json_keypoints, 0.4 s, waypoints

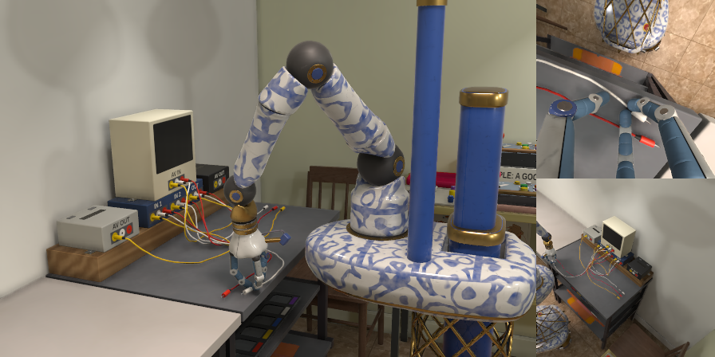R 328 168 18, -3 -18 -98, 18 97 -18, 22, tips 0 -34 147, 10 6 146, -10 5 146. Base. Camera -211 1329 608, 38 -89 -25, -92 -39 -2
{"arm": {"points": [331.6, 188.5, 136.3, 324.2, 147.3, 22.0, 331.8, 187.8, 14.5], "thumb": [0.0, -34.2, 146.6], "index": [9.7, 6.3, 146.4], "middle": [-9.7, 5.4, 146.2]}, "base": [0.0, 0.0, 0.000]}

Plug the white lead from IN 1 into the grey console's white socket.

{"arm": {"points": [331.6, 188.6, 132.3, 324.2, 146.5, 18.1, 331.8, 188.5, 10.4], "thumb": [0.0, -34.3, 146.9], "index": [10.9, 5.8, 147.1], "middle": [-11.0, 7.2, 147.1]}, "base": [0.0, -0.2, 0.000]}
